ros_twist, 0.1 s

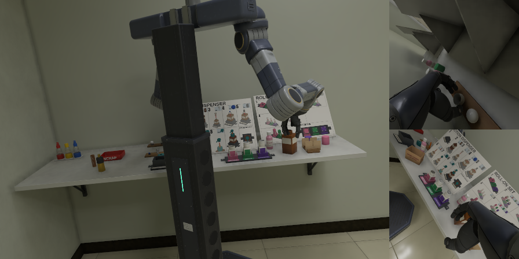R 304 -274 141, 0 0 -100, 49 87 0, 49, tips 15 15 124, 24 79 126, 7 79 125, -10 40 66, -22 39 59. L 481 381 38, 16 5 -99, -29 96 0, 36, tips 15 -21 124, 24 -72 125, 6 -72 125, -10 -40 66, -22 -39 60. Base. Camera -987 -716 532, 77 59 -24, 58 -80 -12

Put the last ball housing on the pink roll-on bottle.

right_twist: {linear: {x: 0.000, y: 0.000, z: 0.000}, angular: {x: 0.00, y: 0.00, z: 0.00}}
right_gripper: {position: 0.049}
right_thumb: {thumb_x: 0.000, thumb_y: 0.000, thumb_z: 0.000}
right_index: {index_x: 0.000, index_y: 0.000, index_z: 0.000}
right_middle: {middle_x: 0.000, middle_y: 0.000, middle_z: 0.000}
right_ring: {ring_x: 0.000, ring_y: 0.000, ring_z: 0.000}
right_little: {little_x: 0.000, little_y: 0.000, little_z: 0.000}
left_twist: {linear: {x: -0.007, y: 0.002, z: -0.010}, angular: {x: 0.00, y: 0.00, z: 0.00}}
left_gripper: {position: 0.029}
left_thumb: {thumb_x: 0.001, thumb_y: -0.019, thumb_z: 0.000}
left_index: {index_x: 0.000, index_y: 0.030, index_z: 0.000}
left_middle: {middle_x: 0.000, middle_y: 0.032, middle_z: 0.000}
left_ring: {ring_x: 0.000, ring_y: 0.000, ring_z: 0.000}
left_little: {little_x: 0.000, little_y: 0.000, little_z: 0.000}
cmd_vel: {linear: {x: 0.000, y: 0.000}, angular: {z: 0.00}}
